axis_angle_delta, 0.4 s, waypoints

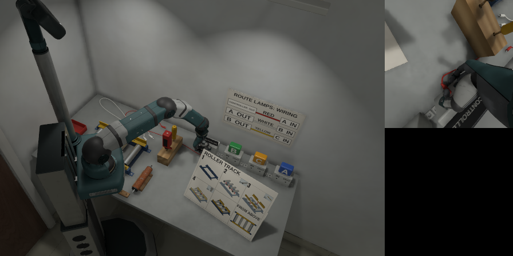R 635 225 50, 59 -27 -76, -64 42 -64, 11, tips 18 28 106, 17 66 108, 7 43 74. Base. Camera 169 -814 1473, 22 64 -73, 96 -26 7

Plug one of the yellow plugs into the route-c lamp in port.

position: -8.1 1.1 12.0; rotation: 0.31 -0.19 -0.93 24.6; gripper: 1.1; thumb: 0.0 0.0 0.0; index: 0.0 0.0 0.0; middle: 0.0 0.0 0.1
base: 0.0 0.0 0.0
